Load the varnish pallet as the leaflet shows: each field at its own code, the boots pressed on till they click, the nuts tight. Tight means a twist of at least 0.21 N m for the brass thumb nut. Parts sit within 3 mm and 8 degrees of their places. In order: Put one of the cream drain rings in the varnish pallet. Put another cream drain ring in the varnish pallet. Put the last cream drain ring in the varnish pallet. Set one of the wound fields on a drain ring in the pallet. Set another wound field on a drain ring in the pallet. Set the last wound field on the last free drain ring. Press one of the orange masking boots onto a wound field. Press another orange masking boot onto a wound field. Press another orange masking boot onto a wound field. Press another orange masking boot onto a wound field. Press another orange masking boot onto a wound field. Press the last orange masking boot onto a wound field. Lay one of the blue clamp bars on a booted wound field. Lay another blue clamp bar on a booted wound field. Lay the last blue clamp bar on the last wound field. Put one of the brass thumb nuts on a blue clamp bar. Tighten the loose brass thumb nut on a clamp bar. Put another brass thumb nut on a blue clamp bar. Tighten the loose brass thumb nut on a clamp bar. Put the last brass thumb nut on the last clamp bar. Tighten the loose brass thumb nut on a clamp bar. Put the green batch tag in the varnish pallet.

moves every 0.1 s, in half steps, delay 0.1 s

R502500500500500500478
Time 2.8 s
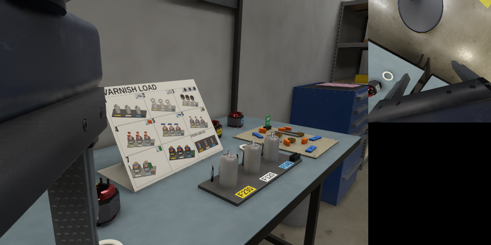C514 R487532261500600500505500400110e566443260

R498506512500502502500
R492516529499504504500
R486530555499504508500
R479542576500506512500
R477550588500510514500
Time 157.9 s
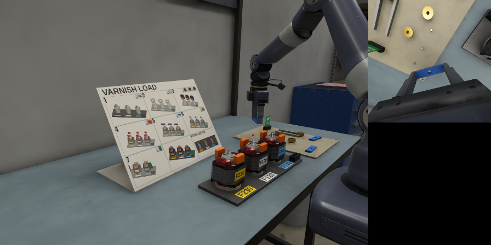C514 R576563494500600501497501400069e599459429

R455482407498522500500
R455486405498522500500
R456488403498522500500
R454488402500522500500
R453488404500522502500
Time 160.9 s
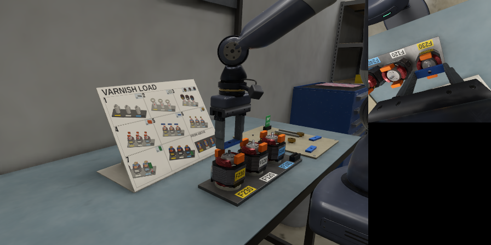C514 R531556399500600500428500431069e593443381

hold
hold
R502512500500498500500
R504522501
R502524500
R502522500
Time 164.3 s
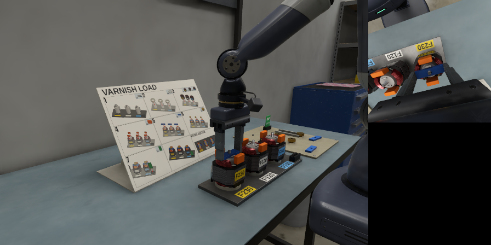C514 R531564399500600500428500430069e588445383

hold
R502502500
hold
R502488500
R504468501
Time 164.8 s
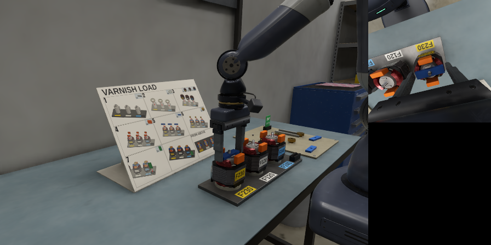C514 R531564399501600500428500430080e587445383

R523456509
R558456521
R584470531500498500504
R596492534
R600508535
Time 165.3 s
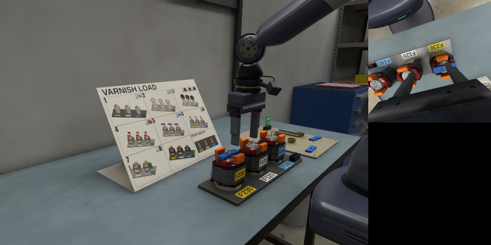C514 R544555404500600500429500430084e602441380

R598516535
R598520536
R599524541500498500500
R594524546
R590524551
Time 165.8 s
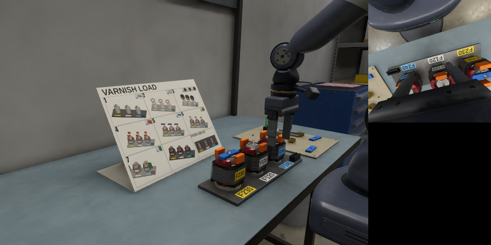C514 R571560414499600499430499429084e615440376

R589524557
R584524563502498498500
R579524568
R574522573
R574524577
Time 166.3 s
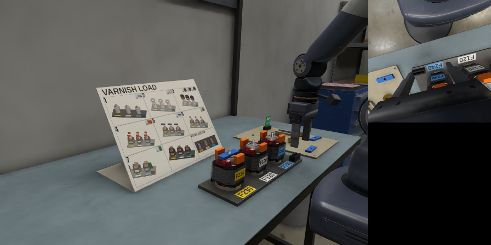C514 R591566428499600499430499428084e613440382

R569524581
R565524584500498498500
R564524586
R562522586
R561522584502498498500
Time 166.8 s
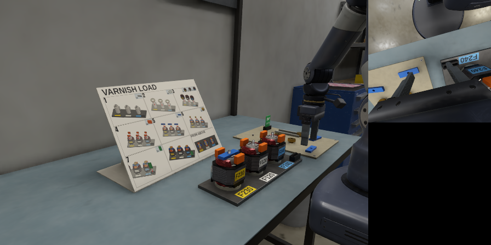C514 R611572452499600498431498428084e614444402

R551518568
R534512545
R517508525
R508504513
hold
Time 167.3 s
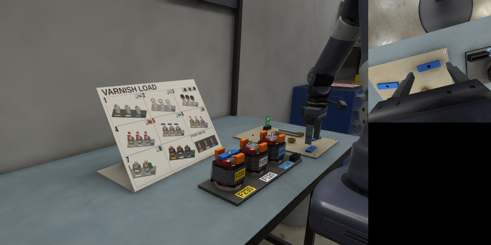C514 R621576465500600499431499427084e618449415

R502500502
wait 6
R498500498
hold
hold
hold
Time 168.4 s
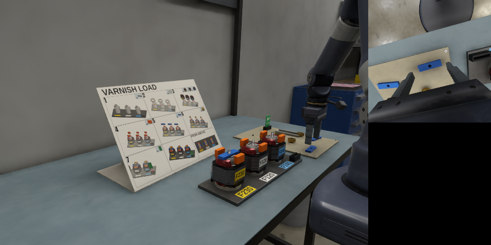C514 R621576465500600499431500427084e618449416

R500510498
R498522498
R498530498
R498532498502500500500
R500528498
R500518498
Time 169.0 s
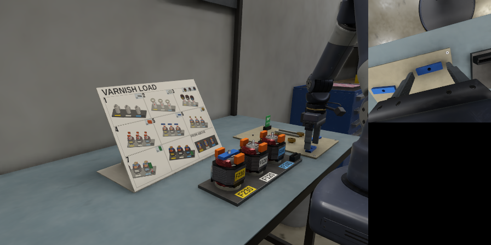C514 R621581465500600499431500427084e618452421

R500508500
R500502500
hold
R500500498500500500478
hold
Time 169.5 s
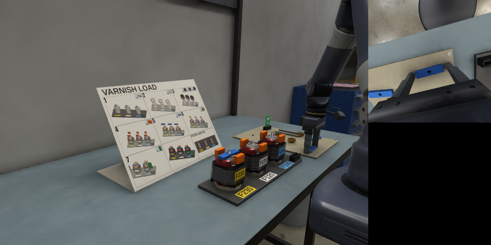C514 R621585465500600500431500427084e618453423

hold
hold
hold
hold
hold
R500498500500500500504
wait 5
R497482493
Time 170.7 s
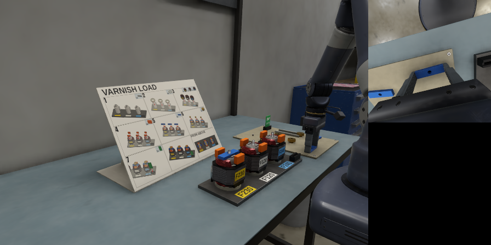C514 R621585465500600500431500427069e618453423

R490464486
R469454463
R450454442
R440456429500502500500
R438462426
